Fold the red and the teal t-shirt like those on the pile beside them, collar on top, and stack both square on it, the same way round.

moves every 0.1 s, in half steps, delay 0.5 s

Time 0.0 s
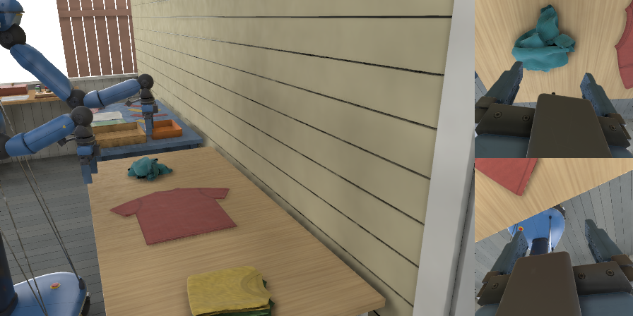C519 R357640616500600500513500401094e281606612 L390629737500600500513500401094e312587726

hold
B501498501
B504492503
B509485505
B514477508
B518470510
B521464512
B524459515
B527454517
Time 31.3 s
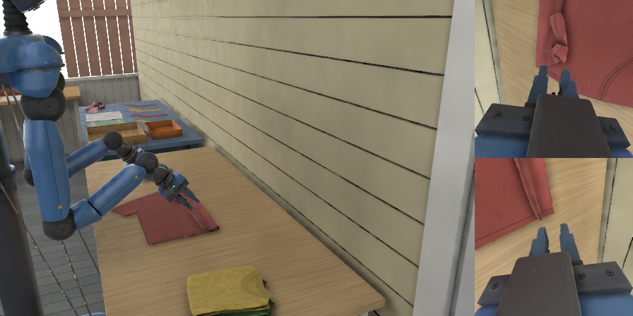C519 R455655590560577524571436529022e361641532 L409655657560576525429564471022e300638631

R498462501e500460500 L500462500e500460500
R500460500e500460500 L500460500e500460500
R500458500e503460501 L500458500e500460500
R500460500e501460502 L500460500e500460500
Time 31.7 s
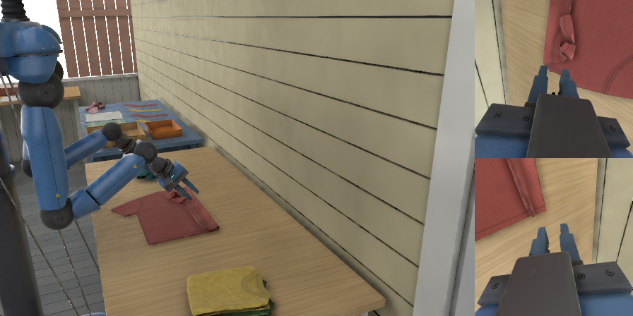C519 R455646590560576524571436529022e361632532 L409646657560576525429564471022e300629631

R500462500e500460500 L500462500e500460500
R500468500e497460499 L500468500e497460499
R500478500e497464497 L500476500e496464500
R500490500e497480499 Le497480499
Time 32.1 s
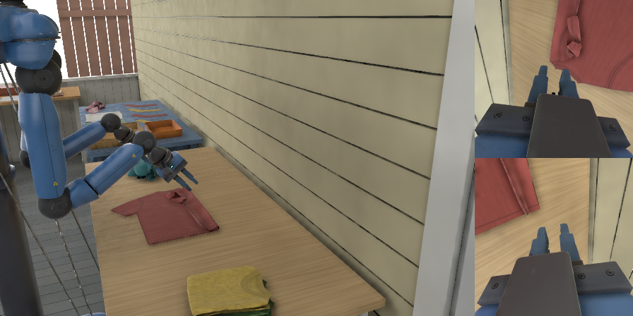C519 R455637590560577524571436529022e361623532 L409637657560576525429564471022e300620631

hold
hold
L500496500
hold
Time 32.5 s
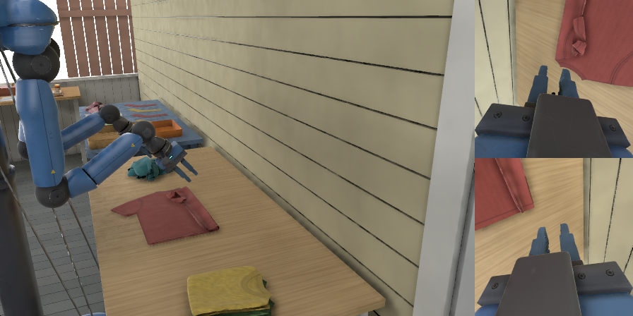C519 R455630590560577524571436529022e360615532 L409630657560576525429564471022e299611631

R499498498501500502510 L499498498500500500510
R490508495500500504500 L490508495499500503500
R478522493497500508500 L476522492497500508500
R463538487494500511500 L460538486494500513500
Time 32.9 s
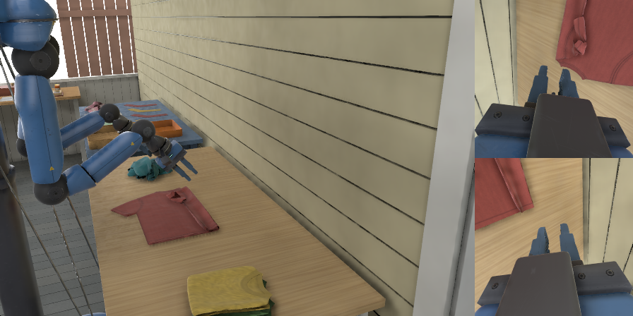C519 R455630590560576524571436529022e360614532 L409630657560576525429564471022e299611631

R450550481493500516500 L447552480494500517500
R444558479493500520500 L441558476493500520500
R443560479492500523500 L439560475491500521500
R443560479490500523500 L437562477490500523500
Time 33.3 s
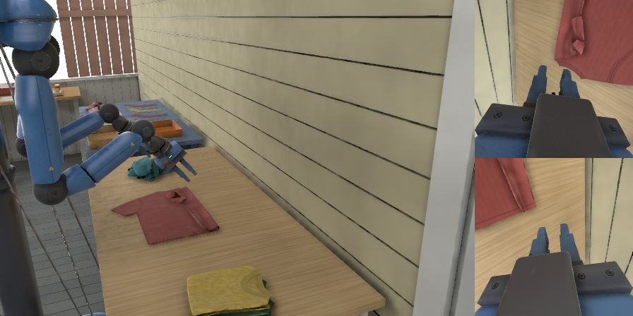C519 R453632589557579524573438530032e359614531 L406632656557578524428562470032e297610631

R443562479490500523500 L439562476490500525500
R445560481490500525500 L442562478489500526500
R450558481489500528500 L444558479489500526500
R457554483488500530500 L454552481489500528500
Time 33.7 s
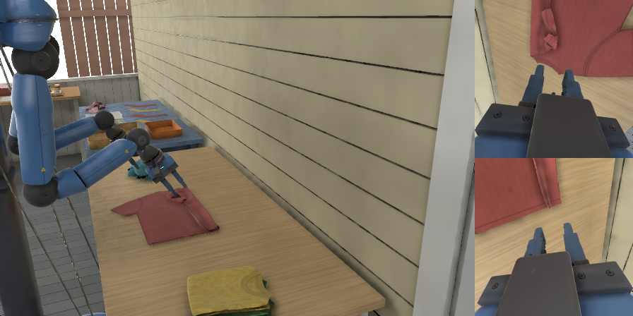C519 R441645585545587519581451533032e353613526 L394645651545587519420549467032e289607631

R467546487488500530500 L464546484488500530500
R470552488489500526500 L467554487489500526500
R470566488492500523500 L467568487490500523500
R475558490493500520500 L474558489492500518500
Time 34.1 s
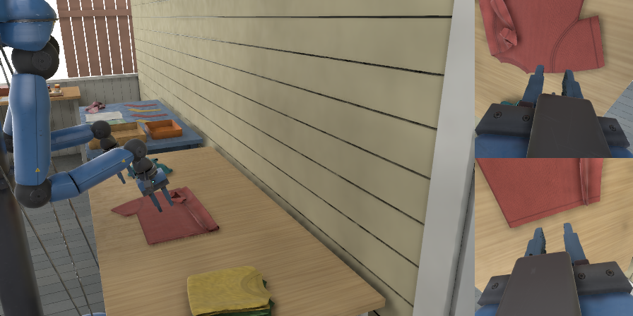C519 R430657581530595512588468536032e351613524 L382657647530595512413532464032e285605630

R484536493493500516500 L484534493493500516500
R492516497 L490516497
R497504499499500503500 L497504499499500503500
hold
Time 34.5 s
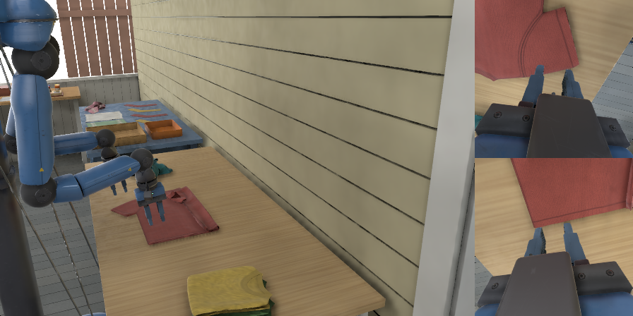C519 R422669578509599504592490538032e353613526 L373670643510599504408511462032e288607630

hold
R500506500 L500506500
R501514502 L498516501
R503522501 L498524501
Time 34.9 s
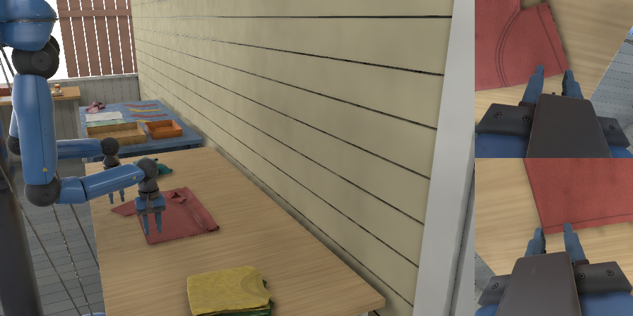C519 R419677577500600500593500538032e356614528 L370677642500600500408500462032e291608630

R502528499 L498526501
R500524500 L498524501
R501516502 L500518500
R500508500 L500508500
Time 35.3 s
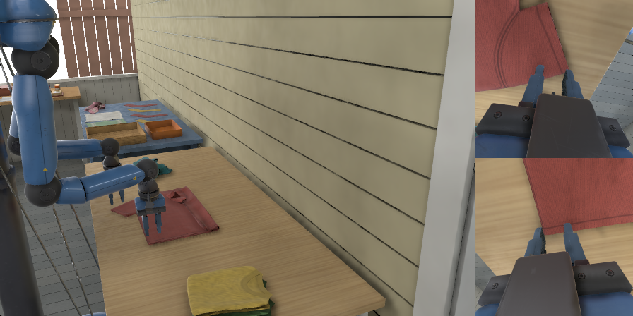C519 R419678577500600500593500538032e356614529 L370678642500600500408500462032e292608630

R500502500
hold
hold
R500500500
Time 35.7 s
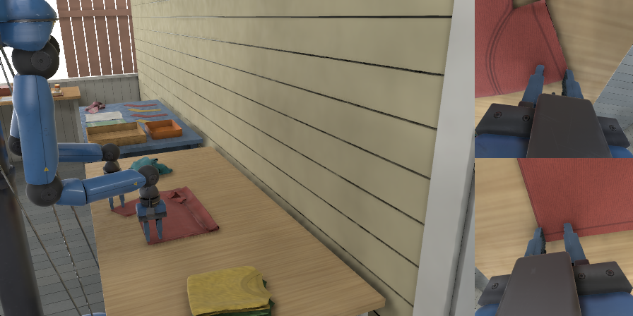C519 R419683577500600500593500538032e356614529 L370683642500600500408500462032e292608630

R500502500 L500502500
hold
R500502500 L500502500
hold
L500502500
R500502500
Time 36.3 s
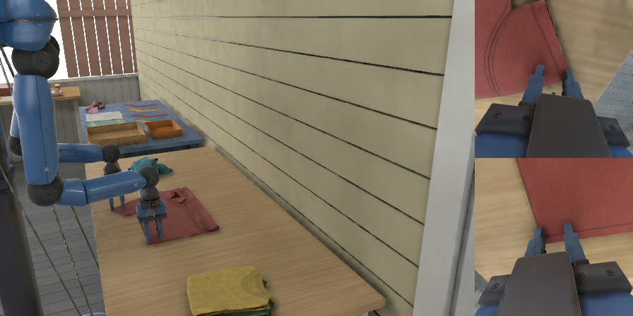C519 R419684577500600500593500538032e357614529 L370684642500600500408500462032e292608630

L500502500
hold
R500502500 L500502500
hold
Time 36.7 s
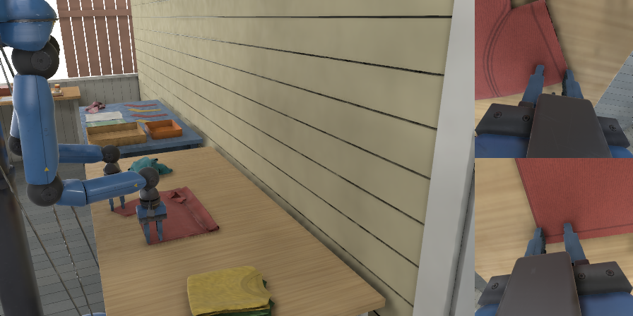C519 R419684577500600500593500538032e357614529 L370685642500600500408500462032e293608630

hold
R500502500500500500493 L500502500501502502493
hold
R503502501 L503502501500500500500
R505504502 L505502502500500500493
R505504502500500500493 L506502504500500500493
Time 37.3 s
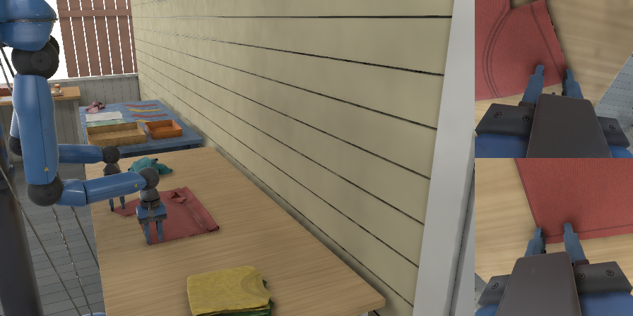C519 R419685577500600500593500538032e357614529 L370685642500600500408500462032e293608630

R507504502 L508504503500500500493
R507504502501500502493 L508504503500500500493
R507504502 L508504503500500500494
R505504502498500501496 L508504503
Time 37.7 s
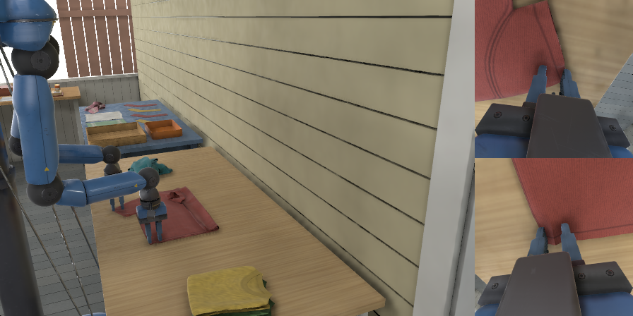C519 R420685577500600500593500538025e357614529 L370685642500600500407500462021e293609630

R505504502 L505504502500500500497
R505504502500500500497 L505504502
hold
L503506501
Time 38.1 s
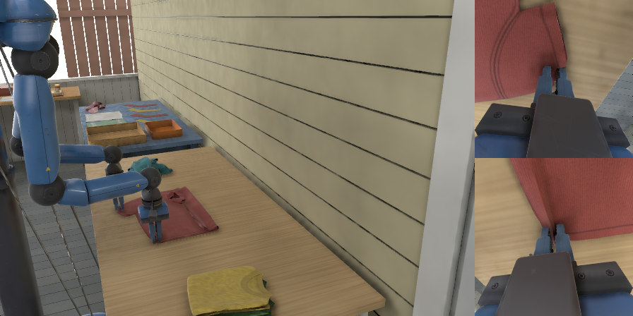C519 R421685578500600501593500538011e358614530 L372685643500600500407500462007e295609630

L501506502500500500497
hold
hold
R504502500500498504500 L508498503499500503500
